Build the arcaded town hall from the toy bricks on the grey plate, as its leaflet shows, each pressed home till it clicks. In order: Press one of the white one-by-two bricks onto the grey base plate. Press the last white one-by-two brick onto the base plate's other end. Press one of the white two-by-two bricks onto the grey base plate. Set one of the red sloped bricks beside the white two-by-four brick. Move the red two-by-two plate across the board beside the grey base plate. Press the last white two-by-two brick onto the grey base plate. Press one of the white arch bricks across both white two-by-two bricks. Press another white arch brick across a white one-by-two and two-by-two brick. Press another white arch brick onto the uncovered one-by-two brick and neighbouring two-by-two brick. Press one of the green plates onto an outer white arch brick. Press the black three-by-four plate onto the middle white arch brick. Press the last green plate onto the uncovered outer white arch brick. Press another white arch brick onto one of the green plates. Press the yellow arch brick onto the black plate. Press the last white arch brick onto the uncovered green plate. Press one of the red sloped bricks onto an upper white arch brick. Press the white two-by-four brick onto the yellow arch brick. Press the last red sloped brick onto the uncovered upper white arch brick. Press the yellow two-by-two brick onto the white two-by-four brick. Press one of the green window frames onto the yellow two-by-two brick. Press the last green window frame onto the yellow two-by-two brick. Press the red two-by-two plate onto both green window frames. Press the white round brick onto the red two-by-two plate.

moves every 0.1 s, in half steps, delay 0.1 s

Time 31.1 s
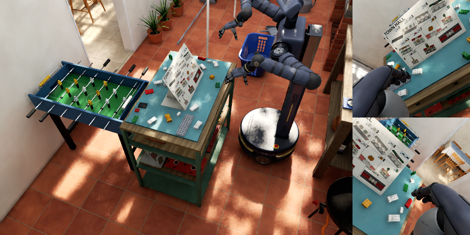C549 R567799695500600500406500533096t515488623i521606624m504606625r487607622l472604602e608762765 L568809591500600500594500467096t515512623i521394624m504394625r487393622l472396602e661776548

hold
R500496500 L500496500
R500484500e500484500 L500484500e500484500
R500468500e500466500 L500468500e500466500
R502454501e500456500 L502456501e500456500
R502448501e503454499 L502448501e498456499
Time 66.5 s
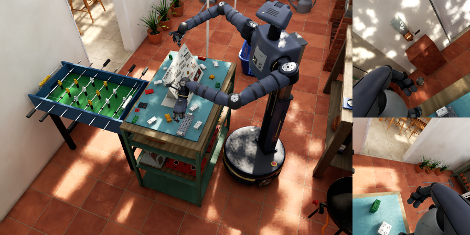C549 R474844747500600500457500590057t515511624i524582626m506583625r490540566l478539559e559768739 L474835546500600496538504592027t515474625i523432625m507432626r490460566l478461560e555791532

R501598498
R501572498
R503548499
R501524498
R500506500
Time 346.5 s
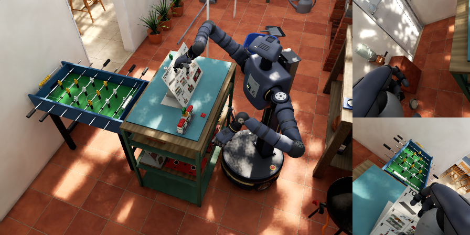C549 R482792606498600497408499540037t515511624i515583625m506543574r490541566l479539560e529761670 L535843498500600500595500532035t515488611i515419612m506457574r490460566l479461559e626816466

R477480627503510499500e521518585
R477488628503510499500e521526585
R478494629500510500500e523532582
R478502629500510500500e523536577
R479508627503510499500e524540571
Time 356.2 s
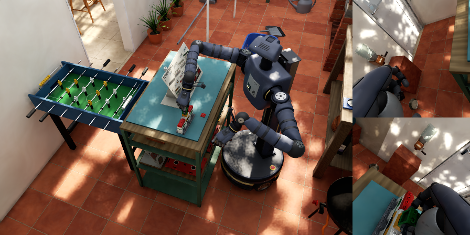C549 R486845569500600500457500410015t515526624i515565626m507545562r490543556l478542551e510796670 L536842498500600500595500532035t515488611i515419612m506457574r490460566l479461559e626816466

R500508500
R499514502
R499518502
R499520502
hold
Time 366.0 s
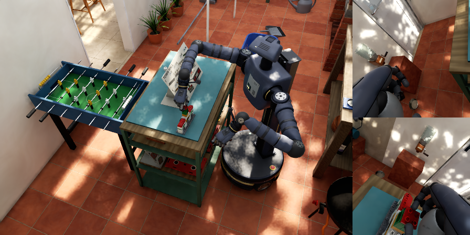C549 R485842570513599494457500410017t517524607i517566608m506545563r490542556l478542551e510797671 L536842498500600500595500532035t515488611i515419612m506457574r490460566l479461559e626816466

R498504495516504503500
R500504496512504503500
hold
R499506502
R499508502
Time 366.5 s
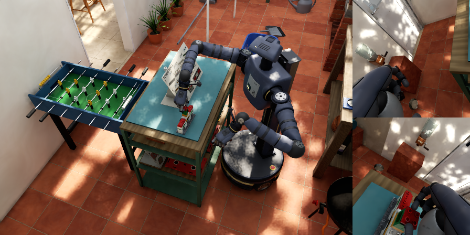C549 R484843569511599501454506411017t517524607i517566608m506545563r490542556l478542551e510795668 L536843498500600500595500532035t515488611i515419612m506457574r490460566l479461559e626816466

hold
hold
R499504502
R501502503497500501500
R501504503
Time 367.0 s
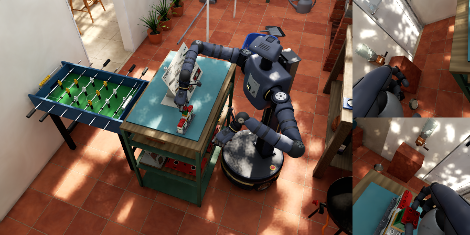C549 R484843569510599501454506411017t517524607i517566608m506545563r490542556l478542551e510795668 L536842498500600500595500532035t515488611i515419612m506457574r490460566l479461559e626816466

R501506503
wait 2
Rt499501499i501495498
R499500502t501500500i500499500
Rt500498500i500501500
Rt500497500i500503500
Rt499495501i499505500
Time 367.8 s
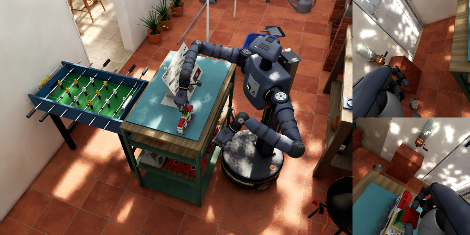C549 R484843570510599500454505411017t517524607i517566608m506545563r490542556l478542551e510796669 L536842498500600500595500532035t515488611i515419612m506457574r490460566l479461559e626816466

R502496501t499494500i499509499m500499503r500499502l500499501
R500482500t500497499i499507499m500499506r500497503l501497503
R502472501r500499506l501498505
R507480512499500506500i500501500m500500506r500499504
R515492525499500511500t500501500m500500505r500500503l500500502
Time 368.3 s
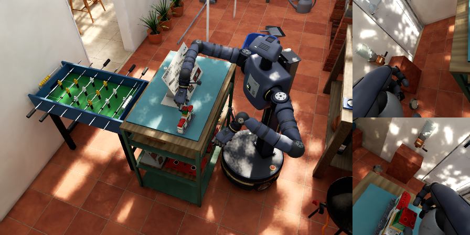C549 R484840570510599500454505411027t516518606i516576607m506544568r490540559l479539554e511795669 L535842498500600500595500532035t515488611i515419612m506457574r490460566l479461559e626816466

R518498531500500513500m500499505r500500502l500500503
R515502529501498512500r500500502
R510514516501498507500r500500502l500500503e507496519
R503524504r500500502e503498508
R500524500r500500502e499504502
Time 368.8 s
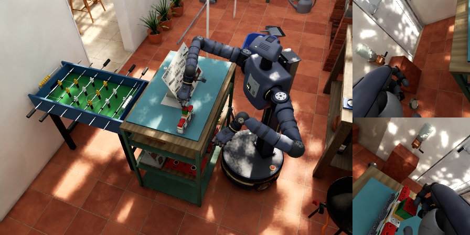C549 R488840576500600500455500411026t516519606i516576608m506543574r490540564l479539558e513793677 L536842498500600500595500532035t515488611i515419612m506457574r490460566l479461559e626816466

R499518502e497510501
R499520502
R498524504
R498530504
R499532502i499501503
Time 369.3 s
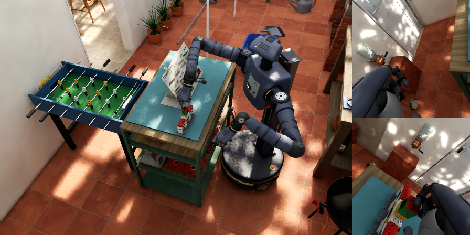C549 R487843576499600499455498411025t516519606i517574606m506543574r490540565l478539559e513794677 L536842498500600500595500532035t515488611i515419612m506457574r490460566l479461559e626816466

hold
Ri499502505
hold
Ri499503506
R498528504
R501512503i499504506
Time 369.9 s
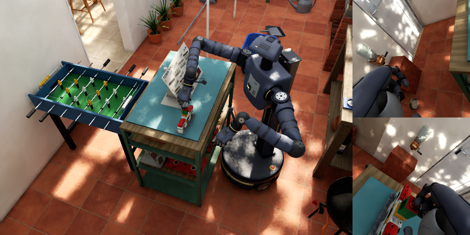C549 R487844576498600497455496411025t516519606i517574605m506543574r490540566l478539559e513795678 L536842498500600500595500532035t515488611i515419612m506457574r490460566l479461559e626816466

R502496501
R501484498i499504505
R501474498
R501464498i499502501
R502464501i500498497
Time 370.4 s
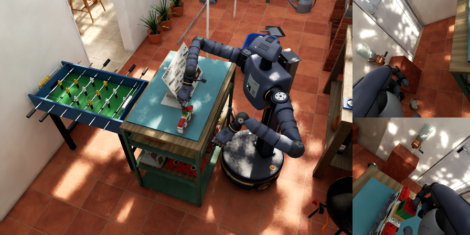C549 R487839576500600500455500411027t516519606i516578612m506543574r490540566l478539559e513793677 L535842498500600500595500532035t515488611i515419612m506457574r490460566l479461559e626816466

R502478501i501497496e504484500
hold
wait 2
R500500500
Rt500498503i500503505m500500504
Rt503491512i501513514m499502520
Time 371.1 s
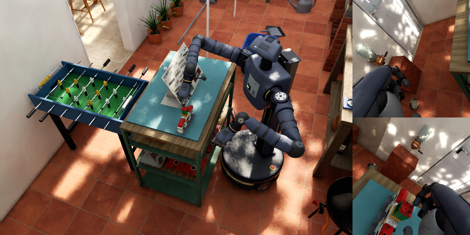C549 R488835576500600500455500411026t516519606i516575608m506543574r490540566l478539559e514790677 L535842498500600500595500532035t515488611i515419612m506457574r490460566l479461559e626816466

Rt500481517i503523516m498522542
Rt498474513i505524510m500555545
Rt498478505i505513504m501554530
Rt499489500i505504501m502542510
Rt499495499i503503500m501519500
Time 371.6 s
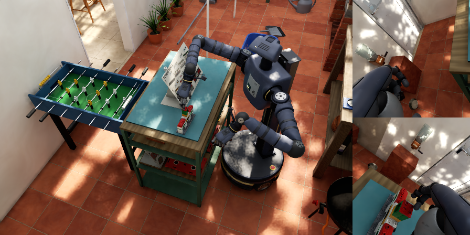C549 R488835576500600500455500411088t516492624i521603625m505588625r490540566l478539559e514790676 L536842498500600500595500532035t515488611i515419612m506457574r490460566l479461559e626816466

hold
R499498502t499504501i500496500m500496499
R499484506500502500500t500512501i500488500m500488500
R495466515t500512501m500488500
R490450535500504500500t500512500m500488500
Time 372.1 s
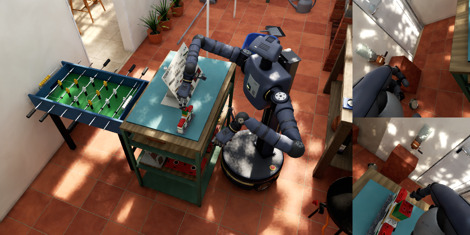C549 R487834577500600500454500411091t515493624i523598627m506600625r490540566l478539559e514790677 L535842498500600500595500532035t515488611i515419612m506457574r490460566l479461559e626816466

R483438558500506500500t500511500i500492499m500488500
R475432581500508500500t500504500i500498500m500498500
R471434597500508500500t501514500i500491501m500494500r500501499l501500499e531490561
R470440605500508500500t500501500i500499500m500499500r500500501l501500501e533494565
R468448609500508500500t500512499i500493500m500492499r500500499l500500499e532502559
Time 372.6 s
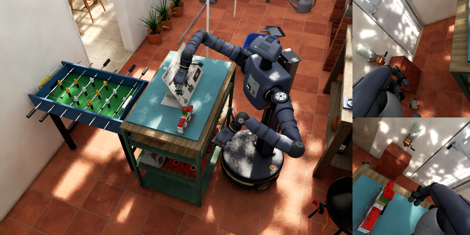C549 R482817594500600500449500414064t515508625i523587625m506588625r490540565l479539559e520787689 L535842498500600500595500532035t515488611i515419612m506457574r490460566l479461559e626816466

R466456612500508500500t499499500i500498500m500498500r500500501l500500501e532508558
R465464616501508498500t500508500i500496500m500496500r500500499l500500499e532512553
R465472616501508498500t500496500i500501500m500501500r500500501l500500501e530514548
R464480618502508501500m500501500e529516545
R466486619502508501500e528516540
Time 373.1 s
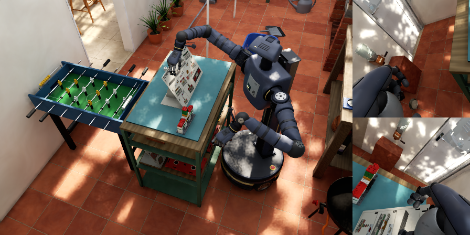C549 R473806625500600499443500418050t515516625i523581626m506581625r490540565l479539559e529790705 L536842498500600500595500532035t515488611i515419612m506457574r490460566l479461559e626816466

R465494621502508501500e527522537
R465504621500508500500e523518531
R463512620501510498500
R464518618502510501500
R465526616502508501500
